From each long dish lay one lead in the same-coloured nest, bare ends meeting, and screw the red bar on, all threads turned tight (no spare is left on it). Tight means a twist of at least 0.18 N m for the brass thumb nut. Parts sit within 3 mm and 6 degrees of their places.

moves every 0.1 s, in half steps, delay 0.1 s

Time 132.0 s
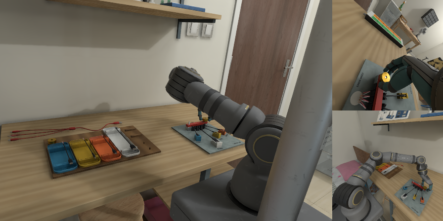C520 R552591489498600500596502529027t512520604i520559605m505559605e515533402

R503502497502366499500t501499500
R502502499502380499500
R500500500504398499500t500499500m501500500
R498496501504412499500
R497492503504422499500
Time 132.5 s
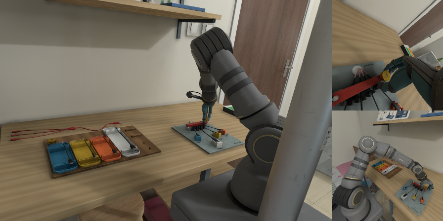C520 R553592488499600498536502593029t513519604i520561605m505561605e531507397

R500490503503426500500
R500490503503424500500
R500492503501414502500e613490522
R498492504501400502500
R498494504501382502500
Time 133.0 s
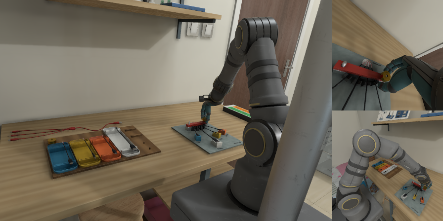C520 R553591488501600499483501598030t513518604i520561605m506561605e558498400

R498496504501368504500
R498498501501358504500
R500500500500354506500
R502502499498352504500
R502502499498352501500
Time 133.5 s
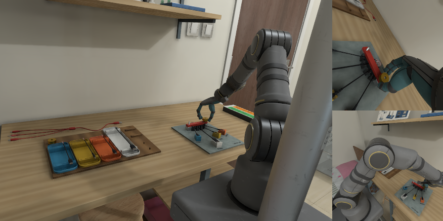C520 R552590489501600500412501548030t513518604i520561605m506561605e572506410

R503502497498354501500
R503502497500358500500
R503502497498380501500
R503500497499422498500
hold
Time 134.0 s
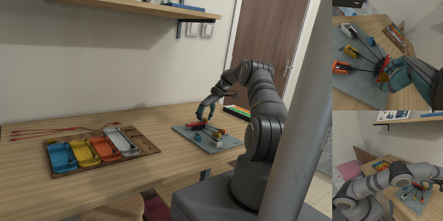C520 R552591489500600500412500452030t513518604i520561605m506561605e572530427

R502498499499486498500
hold
hold
hold
hold
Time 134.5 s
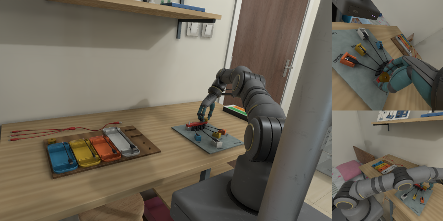C520 R553591489500600500422500438030t513518604i520561605m506561605e570537430

R500500500501502502500t500502500i500499500m500498500
R500500500501504502500t500504500i500496500m500495500
R500500500501508502500t500504500
R498500501500512500500t500504500i500496500m500495500
R500500500500520500500t500504500i500496500m500495500
R500500500500530500500t500499500i500496500m499500500
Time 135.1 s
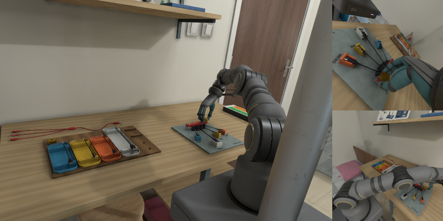C520 R553591489499600500419500441023t513521604i520557605m506556605e571535429

R500498500500552500500i500498500
R500498500500572500500t501504499i500500499m499497499
R500498500500574500500t501509498i499498499m500494498
R502498499500566500500t501507499i499498500m500496499
R502500499500556500500t501505499
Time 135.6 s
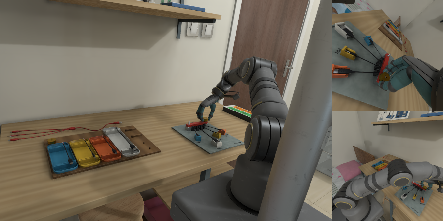C520 R552591489500600500403500477021t512522604i520555605m505554605e575521422

R502498499500550500500t502506499i500497499
R500498500500548500500t502507499m500496499
R500500500500554500500t502508499i500496499
R500498500500578500500t502509498m500495498
R499498498500600500500t502507499i499497500m500497499
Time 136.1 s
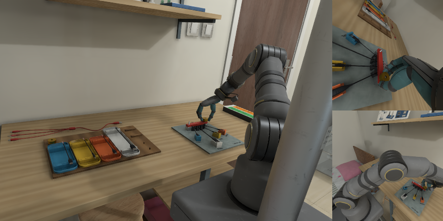C520 R552591489500600500400500510020t512522604i520555605m505554605e575514417

R500498497500598500500i499497499
R500498497500580500500t503508498m500497499
R500500500500564500500t503509497i499496498m500496498
R500500500500554500500t503510498i499495499m500494498
R499498498500550500500t503509498
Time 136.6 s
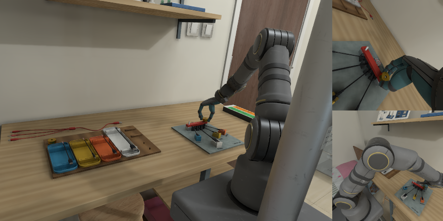C520 R553591489500600500423500564020t512523604i520555605m505555605e572503407

R499498498500552500500
R497500500500570500500
R499500498500588500500
R499500498500592500500
R497500500500584500500
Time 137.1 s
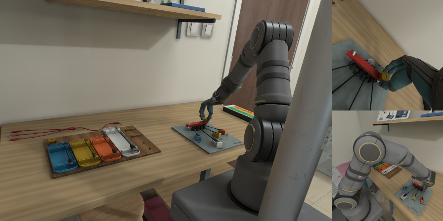C520 R553591489500600500458500591019t512523604i520556605m505555605e566499402

R497500500500572500500
R497500500500564500500
R497500500502558499500
R497500500500556497500
R497498500500556497500e382548482
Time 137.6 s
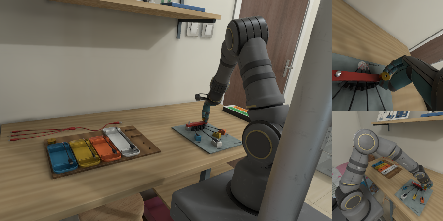C520 R553591489499600500509500600019t513524604i520556605m505555605e547500398

R498498501499560498500
R497498503499568498500
R496498501500580497500
R496496501500600497500
R496496501500622497500
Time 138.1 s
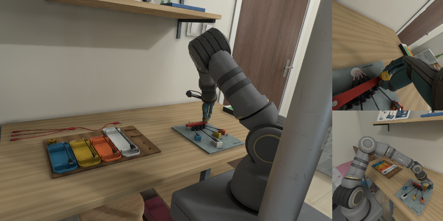C520 R553591488498600500552501586019t513523604i520556605m505554605e525512396

R496498501500636497500
R497498503500646497500t501508498m500496499
R498498501500648497500t502509497i500495498m500496498
R498498501497640497500
R499498498497602497500
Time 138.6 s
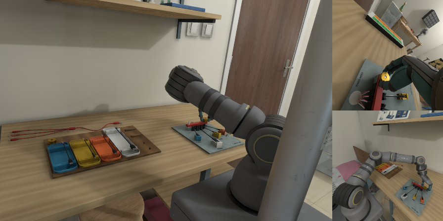C520 R553591489498600501599502511020t511523604i520555605m505554606e516536406

Rt504509498m500494498
hold
hold
R500498500
hold
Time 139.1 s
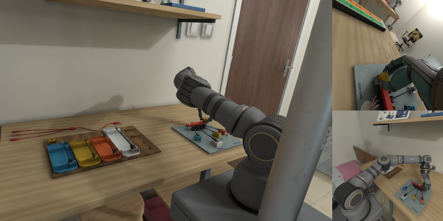C520 R552591489500600500594500467019t512523604i520555605m505554605e524541416

R500498500500498500500t502505499i499498499m500497499
R500498500500494500500t499500500i500500501m500501500
R500498500500480500500t500499500i500501500
R500498500500458500500t500498500i500501500m500502500e465490462
R500498503500426500500t500498500i500502500m500502500
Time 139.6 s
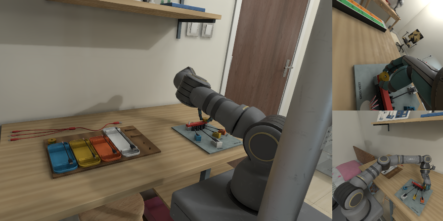C520 R552591489500600500595500470022t512522604i520556606m506555606e523541415

R498498501500394500500t500497500i500503500m500503500
R500498500500370500500t500498500i500503500m500503500
R502500499502356499500i500501500
R503502497502354499500
R502502496502358499500t501499500m500502500
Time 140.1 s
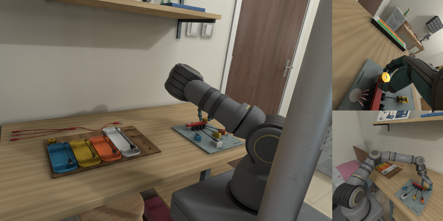C520 R552591489498600500592502540028t512519604i520560605m506559606e514530401

R500502497503370497500i500501500
R502500499503388497500
R500498500503406497500
R500494503504418499500
R498492504504424499500
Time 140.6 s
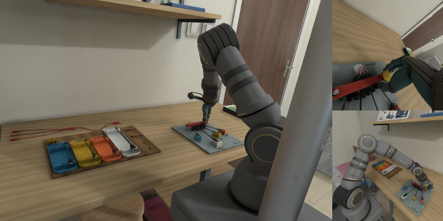C520 R553592488499600498529502596030t513519604i520560605m506561606e535505397

R498490504503424500500
R500488503503436500500
R500490503503458500500
hold
hold
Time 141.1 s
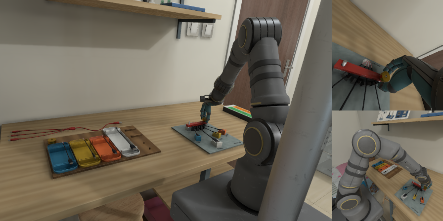C520 R553591488500600500482500598030t513518604i520561605m506561606e560498400

hold
hold
R501500502498502501500t500502500i500497500m500496499
R501500502498504501500t500504500i500495500m500494499
R501500502498508501500i500495500m500494500
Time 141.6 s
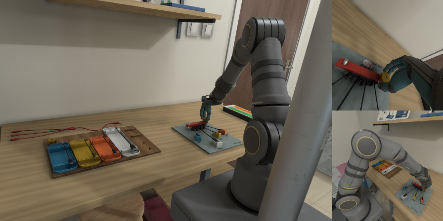C520 R553591489500600500480500598028t513519604i520559605m506559605e560498400

R498500501498512501500t500504500i500495500m500495500
R498500501500520500500t500498500i500495500m499500500
R500502500499528498500t500499500i499499500m500499500
R500502500499540498500t501507499i499497499m500496499
R500502500499548498500t501515496i498493497m500492497
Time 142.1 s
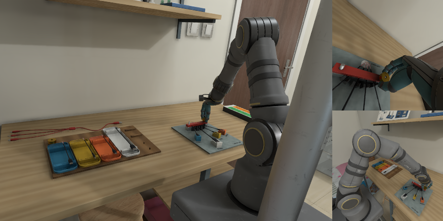C520 R552591489499600499493501600023t513520604i520555606m505556606e556498400

R500500500500554500500t502519495i498491497m499490496e395526482
R500498500500558500500t501518494i498490497m499490496
R500498500502558499500
R500498500502558499500m500490496
R500498500502558499500
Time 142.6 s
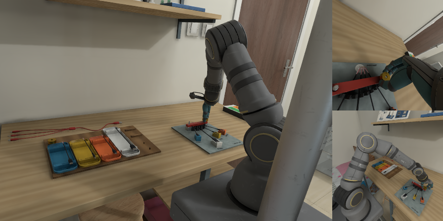C520 R552591489499600499530501595018t513524604i520554605m505555605e537504397

R500496500502560499500
R500496500500560497500
R500496500500560497500
R502498499500558500500
R502498499500558500500
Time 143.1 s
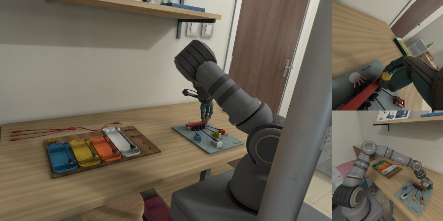C520 R552591489500600499566501575018t513524604i520554605m505555605e519517396

R502498499500558500500
R502498499500558500500
R502498499500558500500
R502498499500558500500
R502498499499560498500
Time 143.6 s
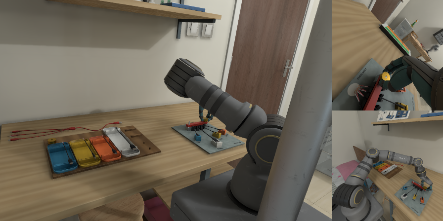C520 R552591489499600500590501543018t513524604i520554605m505555605e514529399

R502498499499560498500
R502498499499558498500
R500498497500558500500
R500498497500558500500
R500498497498556501500
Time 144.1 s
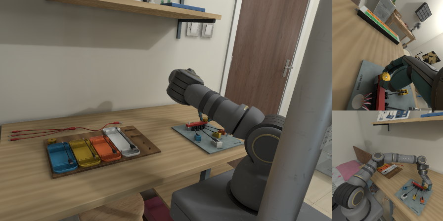C520 R552591489500600500600500504019t512524604i520554605m505556605e516537407

R500496497498546501500
R500498497498536501500
R500498497500526500500
R500498497500522503500
R500496497500520503500
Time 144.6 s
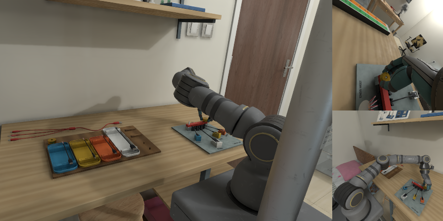C520 R553591489501600500597499476018t510524604i520553605m505556605e522541414

R500496497500520503500t506517495i498492497
R500498497500520500500
R500498497500520500500
R500496497498520501500
R500496497498520501500
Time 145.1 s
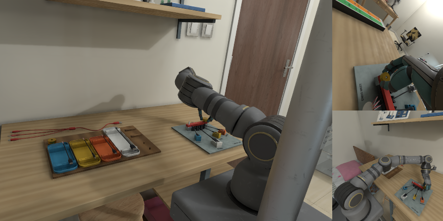C520 R553591489500600500593499463018t510524604i521553605m505555605e525542417

R500496497500520503500t508517495
R499496496501520502500
R502498499500500500500
hold
Rt507518494i498490497m500493497
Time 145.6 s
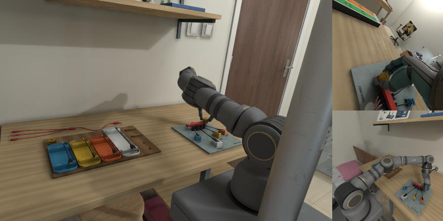C520 R553591489500600499589499455018t511523604i520554605m505553604e529543420

hold
hold
R501498502500514500500
R500498503501530502500
R501500504501542502500
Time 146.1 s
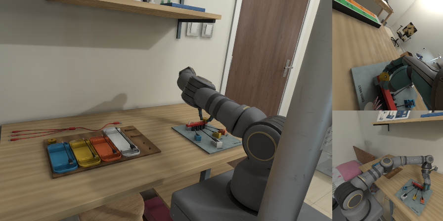C520 R552591489501600499589499454018t511523604i520555605m505553605e528543420

R503500503500546500500
R501498502500534500500
R503498500t510517495m499491497
hold
Rt512517494
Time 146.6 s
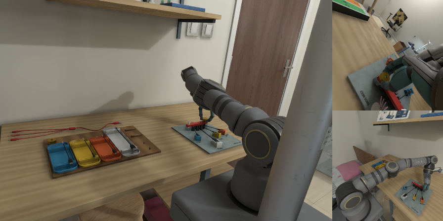C520 R552591489501600499576499435018t508524604i520554605m505554605e538546426

hold
hold
R501500502500508500500
R503502500500512500500
R504502499498516501500t513518494i498490497e544498518
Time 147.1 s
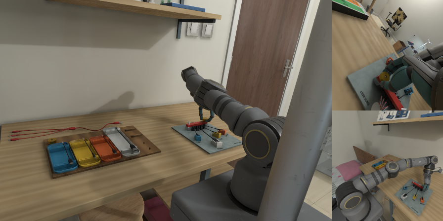C520 R552591489501600499575499434017t509524603i520554605m505554605e539546427

R504502499500516500500e548490517
R504500499501516502500e548486517
R504496502504512502500m500495498
R503496503
hold
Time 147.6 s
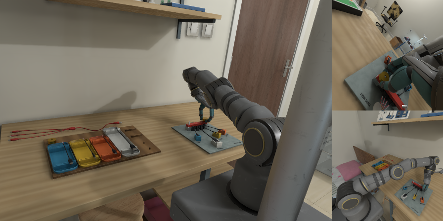C520 R552591488500600499568499427018t510523604i520554605m505553605e547544429

hold
hold
hold
R504496502501498502500t510515495i499491497m500495498
R504496502503490500500t504506499i499497499m500498499
R504496502503470500500t500499500i500501500m500501500e478432477
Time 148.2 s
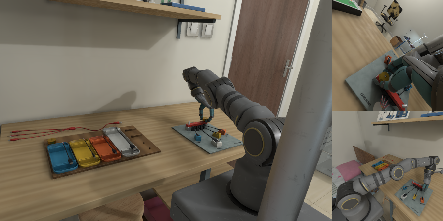C520 R552591488500600500568500427018t510523604i520554605m505553605e547544429

R504496502503446500500i500501500m500501500
R501496502501416502500t501498500i500502500m500502500
R500498500500394500500t501498500i500503500m500502500
R499498498499382498500t501497500i500504500m500504500
R500498497500378497500m500504500
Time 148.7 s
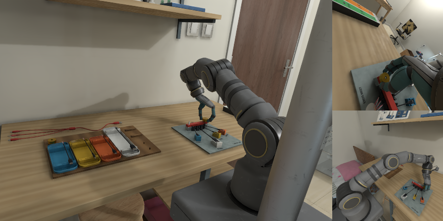C520 R553591489499600501591501459024t509520604i520556605m505556605e541527421

R500498497500376497500i500502500
R500500497500374500500m500501500
R499502498500374500500i500501500
R497502497500376500500t501500500m500501500
R497502497500376500500t502500500
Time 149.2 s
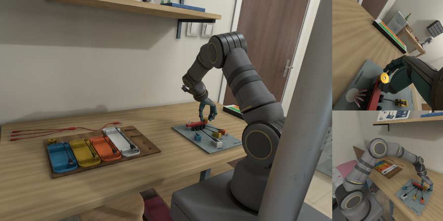C520 R553591489500600501586500551029t510518604i520560605m505559605e544505404

R497500497500382500500m501501500
R500498500502414499500t502500501
R498498501503452500500
R498498501
hold
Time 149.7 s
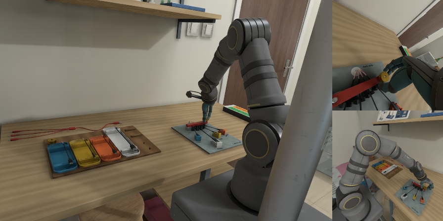C520 R553591488500600501541499591030t512518604i520560605m505560605e551499399

hold
R500500500500500500500
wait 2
R500500503497502500500t501506500i500495500m500495500
R500502503497504500500
R500502503497508500500t500506500i500495500
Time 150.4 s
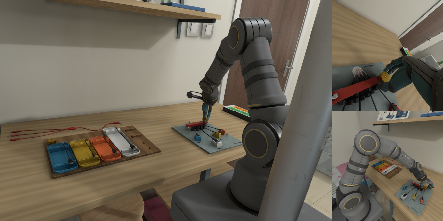C520 R553591489500600501539499592028t512519605i520559605m506560605e552499399

R498500501499510498500t500505500i500499500m500495500
R498500501500518500500t500502499i500499500m500499500
R500500500500528500500t501509498i499496499m500497499
R500500500500540500500t502517495i499492498m499493497
R500500500500550500500t503515495m499494497
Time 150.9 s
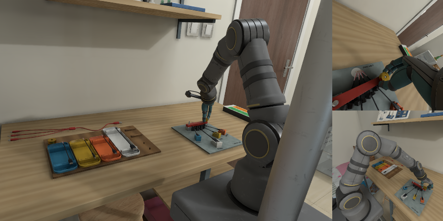C520 R553591489500600500547500588021t512522605i520556606m506556605e550500400

R501500502500556500500t503515496i499492498m500493498
R500500503500560500500t505517495i499491497m500492497
R500500503500560500500t506519494i498490497m500491497
R500500500500560500500t508521493i498490497m499490496
R500498500500560500500t510521493
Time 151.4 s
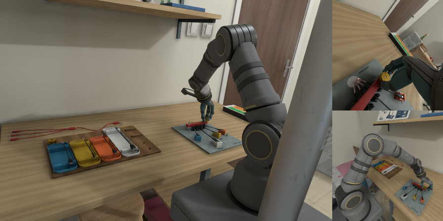C520 R553591489500600500576501564018t507524604i521554605m506555605e544504403

R500498500499558498500t512521493
R500500500500494500500t513521493
hold
Rt515521493
hold
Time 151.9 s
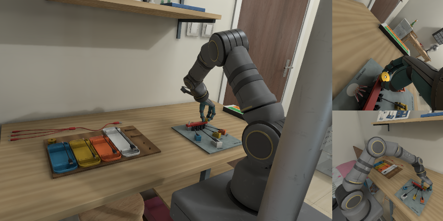C520 R553591489500600500587500549017t507525604i521554605m505554605e542507405

hold
R500500503500510500500
R500500503500522500500
R500500503500532500500t514521492i497489496
R500500503500532500500
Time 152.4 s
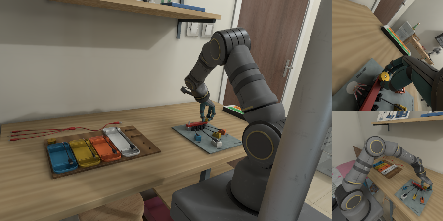C520 R553591488500600500587500550017t508524604i521554605m505554605e542507405

R498500504500524500500
hold
hold
hold
hold
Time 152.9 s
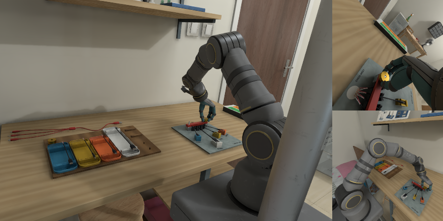C520 R553591488500600500593500537017t508524604i521555605m504553604e540509407

R501500502500500500500
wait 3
R501500502500500500500
Ri497487496m500493497
hold
hold
Rt511515496i498491497m500495498
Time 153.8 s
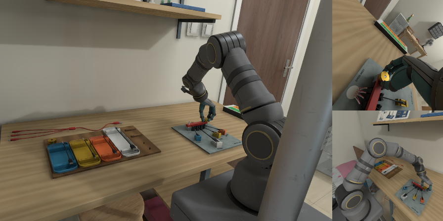C520 R553591488500600500593500538017t508524604i521555605m504553604e540509407

R500500503500504500500t503504499i499497499m500498499
R498498504t500499500i500501500m500501500
Rt500499500i500502500m500501500
Rt501498500i500502500m500502500
Rt502498500i500503500m500502500
Rt503494500i500506500m500507500
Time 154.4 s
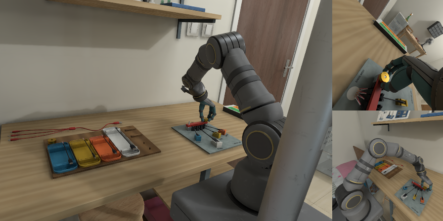C520 R553591489500600500593500536022t506521604i521557605m504555605e540509407

Rt505493500i499505500m501508500
Rt504496500
Rt503499500m501502500
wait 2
R500494500
R500472500
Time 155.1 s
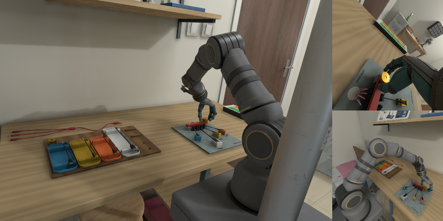C520 R553591489500600500593500536034t512516604i520562605m505562605e540509407

R493454498500492500500t501500500
R466452485500472500500
R431466469498450501500
R400482454498434501500
R381492447500424500500
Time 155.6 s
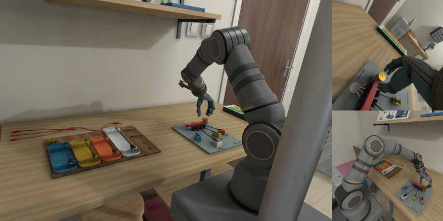C520 R548584487500600500588500547033t512516604i520562605m505562605e541505402

R371496442500420500500
R367498440500418500500
R367500440500418500500
R367500440500418500500
R367500440498418501500
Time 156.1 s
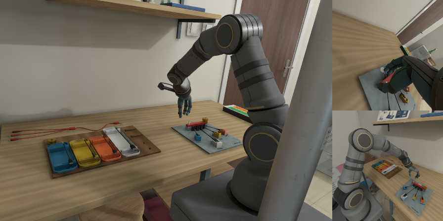C520 R523583476500600500550500586033t513516604i520562605m505562605e542498391

R367500440498418501500
R367498440498418501500
R367498440501418502500
R367498440501418502500
R368498441501418502500
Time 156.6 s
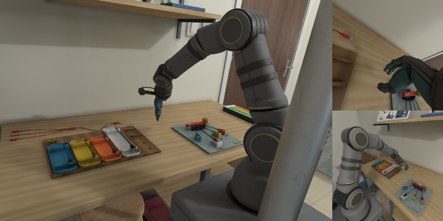C520 R495583464501600500495500600033t513516604i520562605m505562605e542496387

R368500441498418501500
R368500441498418501500
R368498441498418501500
R368498441500418503500
R368500441500418503500
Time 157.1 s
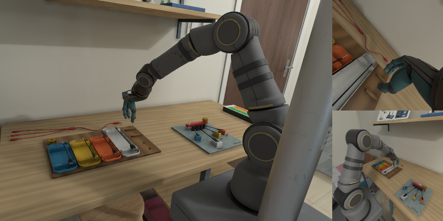C520 R468583452501600500441501581033t513516604i520562605m505562605e540499391

R368500441500418503500
R368498441498418501500
R371498445498420501500
R381498450498424501500
R393502455498430501500
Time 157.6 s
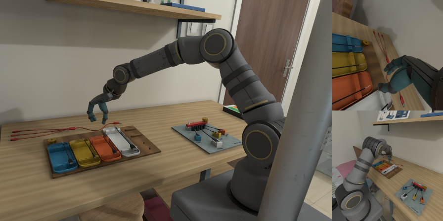C520 R441583441501600501407501536033t513516604i520562605m505562605e534511404

R416514464498438501500
R438526474498446501500
R464532486500458503500
R484532493500470503500
R496522498
